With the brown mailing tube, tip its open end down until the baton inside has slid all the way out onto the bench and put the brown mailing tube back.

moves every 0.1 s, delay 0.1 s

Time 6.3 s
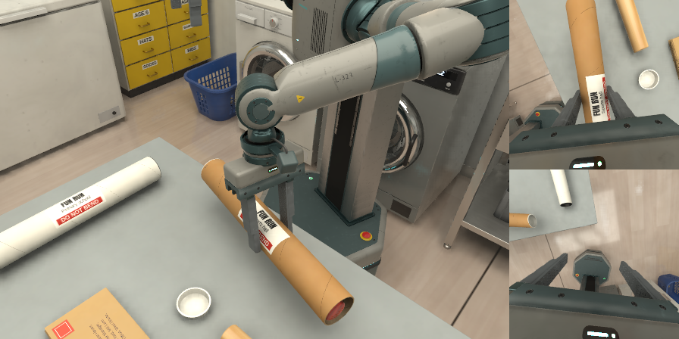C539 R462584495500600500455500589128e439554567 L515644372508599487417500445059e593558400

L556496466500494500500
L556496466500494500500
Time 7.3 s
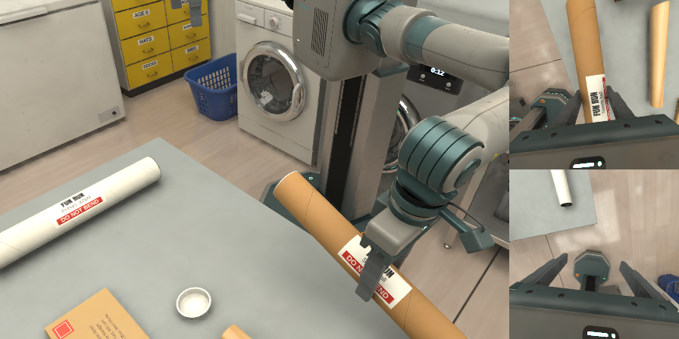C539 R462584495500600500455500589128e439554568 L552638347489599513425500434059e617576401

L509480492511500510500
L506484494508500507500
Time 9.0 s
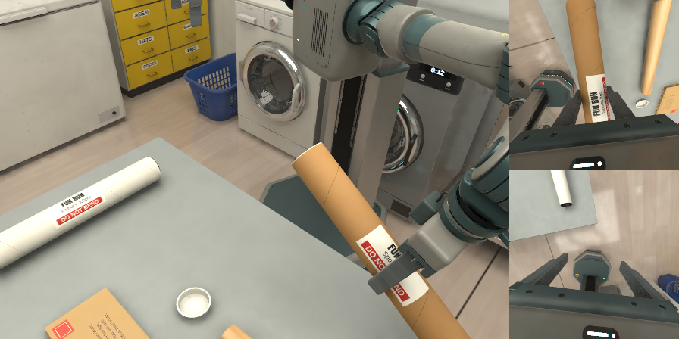C539 R463584495500600500455500589128e439554568 L551629347477594526425500434059e615573401

L472475535498500499500
L470480537498500498500
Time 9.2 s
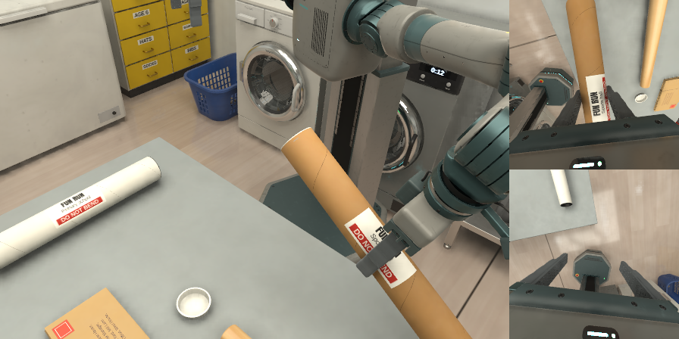C539 R462584495500600500455500589128e439554568 L547624353477594525425500434059e617572401

L469485538498500498500
L468492539498500498500
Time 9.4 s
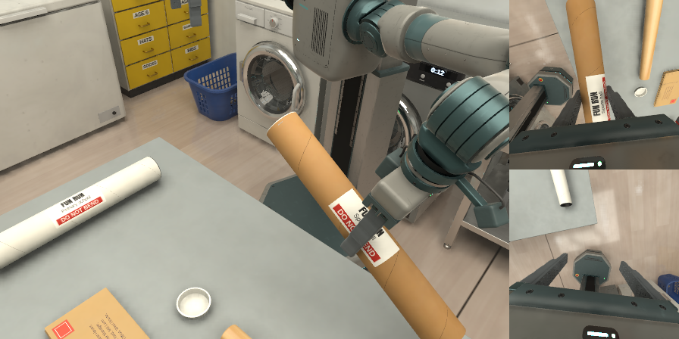C539 R462584495500600500455500589128e439554568 L541621359479595524425500434059e616570402

L468499539498500498500
L470508538498500498500e493496499
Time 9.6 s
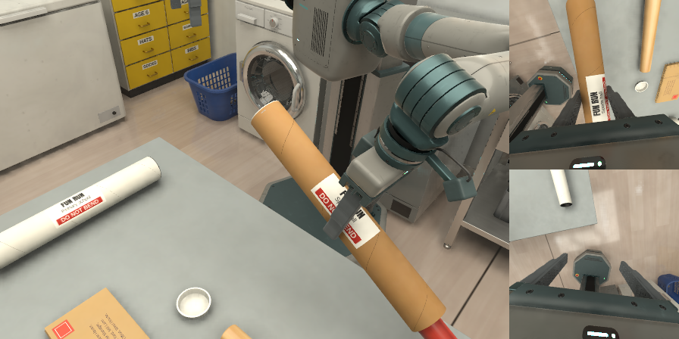C539 R462584495500600500455500589128e439554568 L535620366481596522425500434059e616568402

L472517536
L474524532499501499500
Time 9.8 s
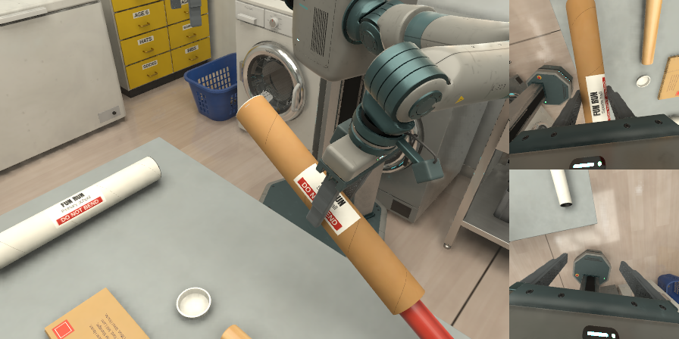C539 R462584495500600500455500589128e439554568 L531621371482596521425500434059e615568402

L476526529499500499500
L479526526
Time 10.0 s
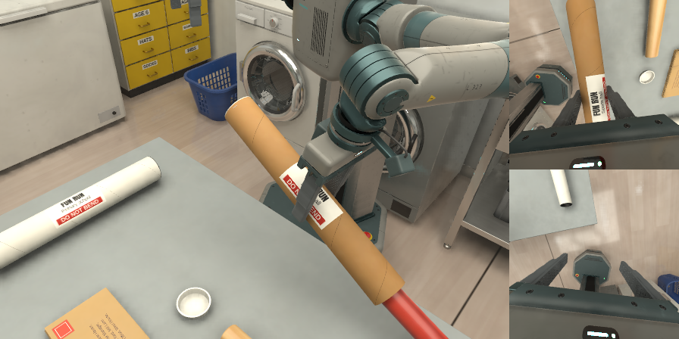C539 R462584495500600500455500589128e439554568 L525627378483597520425500434059e613567401

L480524526499500500500
L479518526
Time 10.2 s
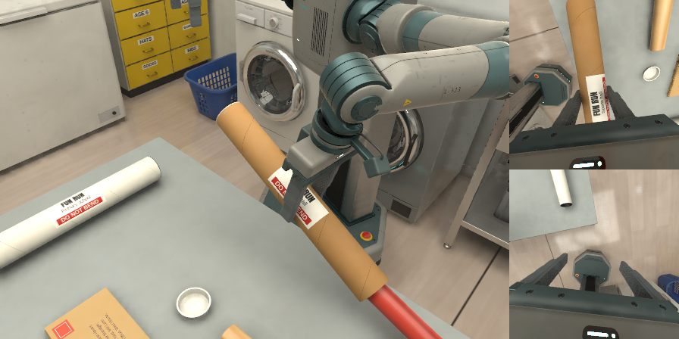C539 R462584495500600500455500589128e439554568 L521632382484597519425500434059e611567401

L477512527499500500500
L477506528
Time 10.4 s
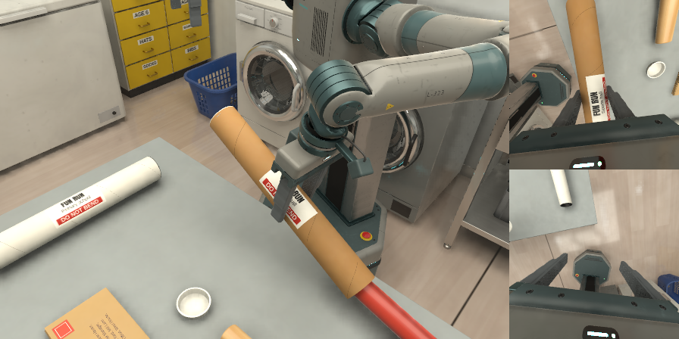C539 R462584495500600500455500589128e439554568 L517635387484597519425500434059e608565400

L478502527
L482499522
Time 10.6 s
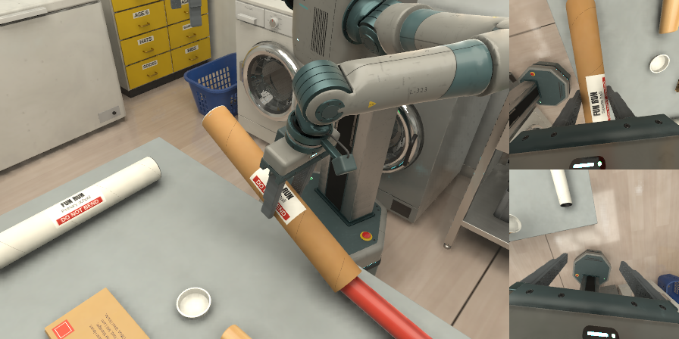C539 R462584495500600500455500589128e439554568 L513636391484597518425500434059e605563401

L488498516
L494498509
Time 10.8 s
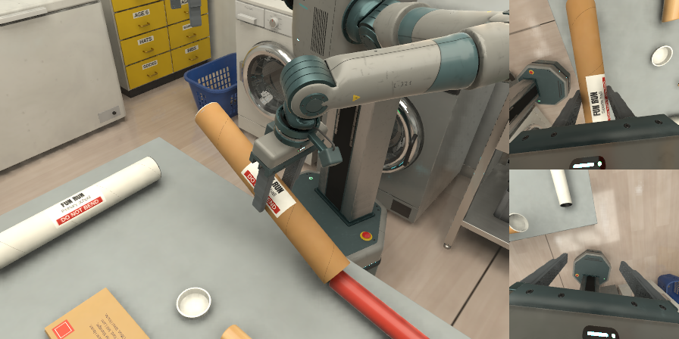C539 R462584495500600500455500589128e439554568 L509637395484597518425500434059e603561401

L498499505
hold
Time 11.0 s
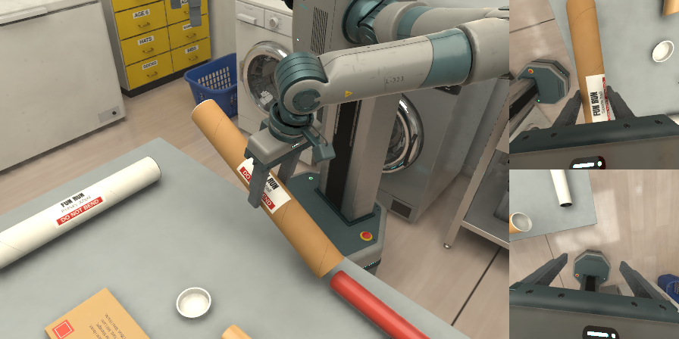C539 R462584495500600500455500589128e439554568 L508636396484597518425500434059e602561401

hold
hold
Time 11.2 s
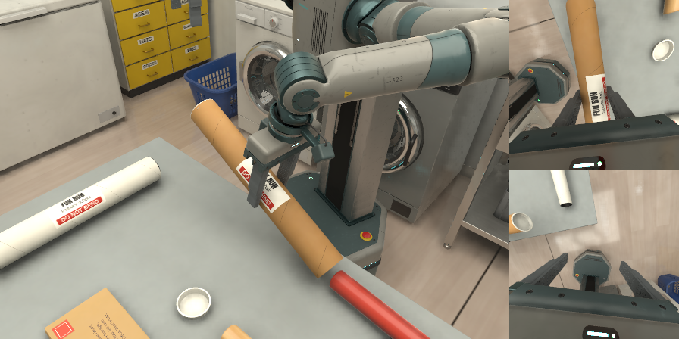C539 R462584495500600500455500589128e439554568 L508637397484597518425500434059e602561401

L499494503498500498500
L498489504495500496500
L495484503491501492500
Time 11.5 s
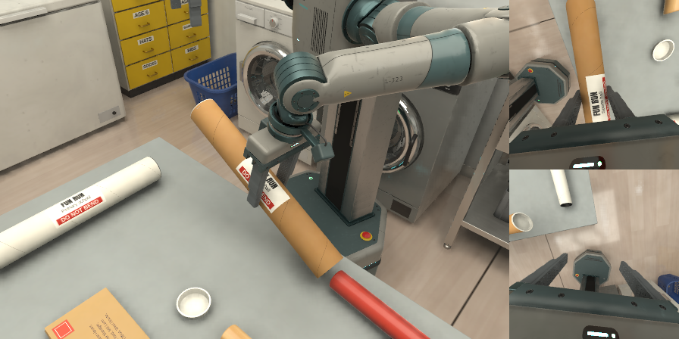C539 R462584495500600500455500589128e439554568 L508636397485597517425500434059e601558401

L493483498487503489500
L492493486485506488500
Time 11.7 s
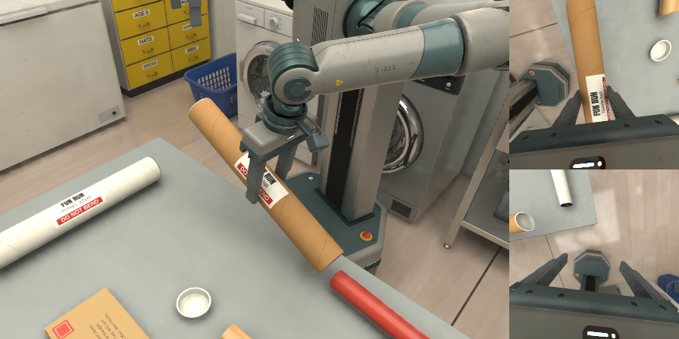C539 R462584495500600500455500589128e439554568 L507634397488598513425500434059e599556402

L493507472485509488500
L494523460486510489500
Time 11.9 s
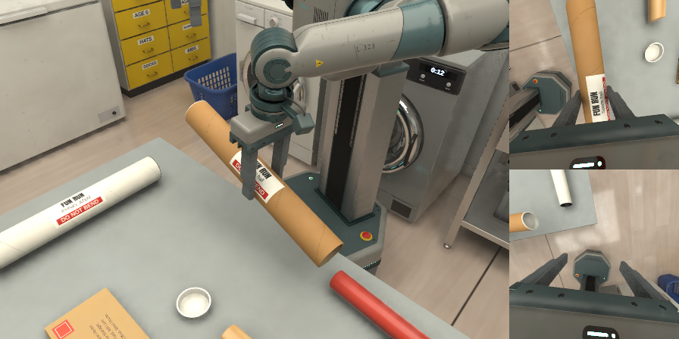C539 R462584495500600500455500589128e439554568 L505632394498600502422500437059e588548404

L495533456486511491500
L497542467489508494500
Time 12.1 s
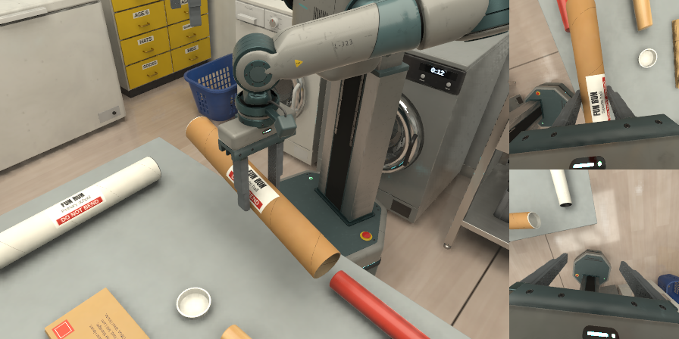C539 R462584495500600500455500589128e439554567 L504637386506600494418501443059e580548404

L499546481493505497500
L501541493
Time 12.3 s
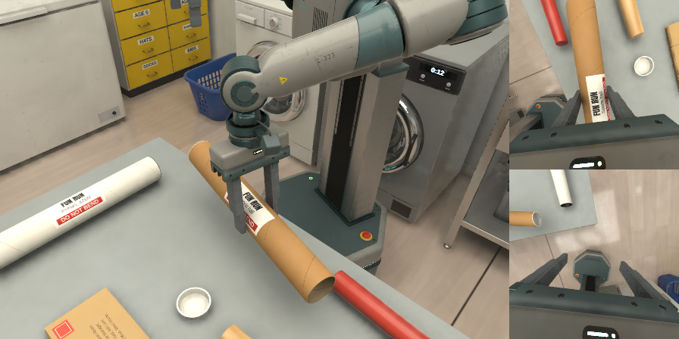C539 R462584494500600500455500589128e439554567 L504645380509599487415501447059e576550403

L501532498
L501520500499501501500
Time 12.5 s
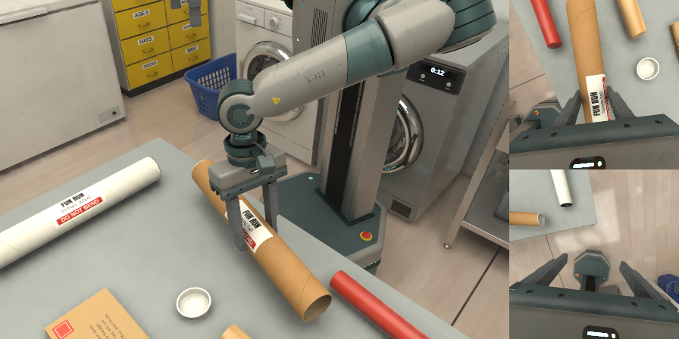C539 R462584495500600500455500589128e439554568 L504653379509598486415501448059e574553403

L501512501
L500505502
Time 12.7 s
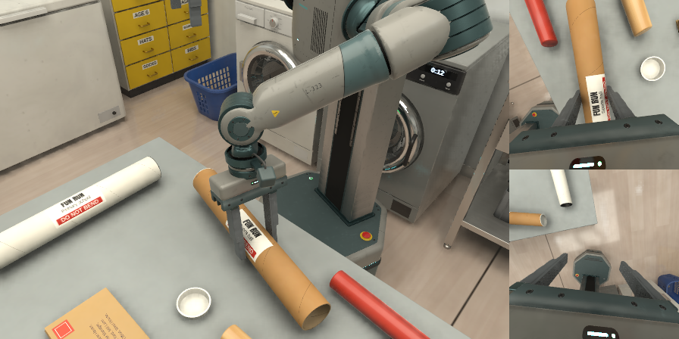C539 R462584495500600500455500589128e439554568 L504657379509598485415500448059e574554402

hold
hold
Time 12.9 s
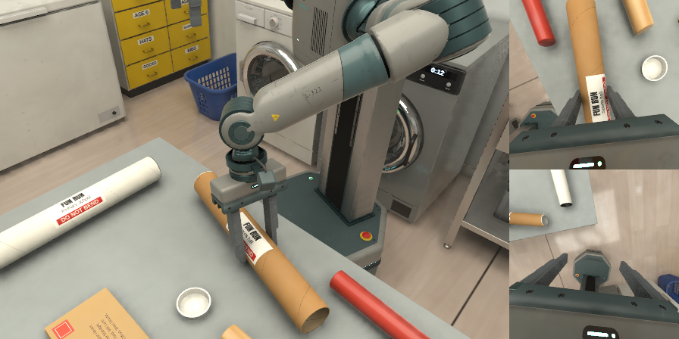C539 R462584495500600500455500589128e439554568 L504658379509598485414500448059e574554402

hold
L501499501500500500528
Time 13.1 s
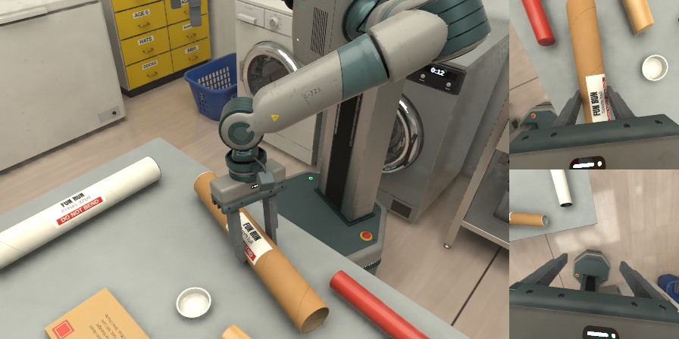C539 R462584495500600500455500589128e439554568 L504658379509598485414500448059e574554402

hold
hold
